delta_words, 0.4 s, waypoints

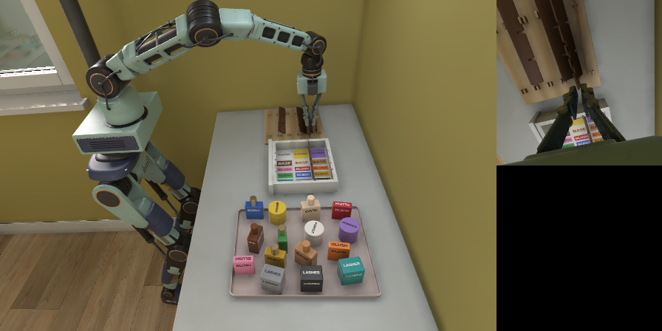R 162 685 1026, 0 100 -1, 100 0 -5, 10. Base. Camera 1589, -6 65 76, 100 10 0

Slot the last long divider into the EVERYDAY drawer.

R left 1 down 38 tipaway 0 open 8 B500500500
